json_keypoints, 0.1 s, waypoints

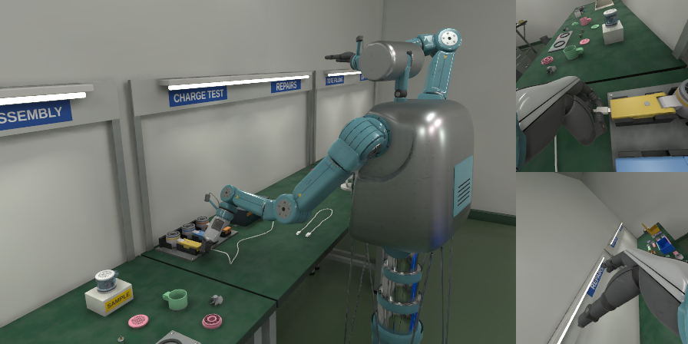R 463 -280 683, 99 15 4, 15 -99 0, 96, tips 15 -12 123, 21 106 124, 4 106 125. L 559 392 21, 42 8 -90, 51 -85 16, 0, tips 11 -39 102, 19 -57 107, 7 -45 63. Base. Camera -440 1187 656, 65 -71 -26, -74 -67 -2
{"right": {"points": [344.4, -297.7, 678.2, 454.5, -222.7, 682.9, 471.5, -337.4, 682.8], "thumb": [15.0, -12.0, 123.1], "index": [21.2, 105.6, 124.3], "middle": [4.0, 106.3, 125.3]}, "left": {"points": [507.7, 382.8, 129.0, 563.6, 383.8, 22.3, 553.5, 400.7, 19.0], "thumb": [10.9, -39.2, 102.4], "index": [18.8, -57.1, 107.3], "middle": [6.5, -45.3, 62.8]}, "base": [0.0, 0.0, 0.000]}

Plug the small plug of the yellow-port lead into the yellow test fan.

{"right": {"points": [346.8, -297.9, 676.9, 456.8, -222.8, 681.6, 473.9, -337.5, 681.6]}, "left": {"points": [516.1, 379.9, 129.7, 574.9, 380.6, 24.6, 564.5, 397.2, 20.8], "thumb": [20.2, -58.1, 90.6], "index": [24.3, -33.6, 90.1], "middle": [6.6, -44.4, 62.7]}, "base": [0.1, -0.2, 0.000]}
